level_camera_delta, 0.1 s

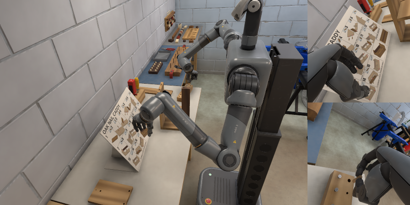R 230 816 1441, -2 100 -1, 68 2 74, 0, tips 17 36 107, 25 54 108, 6 44 65, -13 41 58. L -93 656 726, -1 100 0, 56 1 -83, 41, tips 17 -18 123, 26 -75 125, 6 -75 125, -15 -75 121. Base. Camera 892, -5 57 82, 100 8 0

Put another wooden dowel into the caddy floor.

R488480480499511506500t501504498i500496498m500500499r500500499 L500500500500500500501t500501500i500500500m500500500r500500500
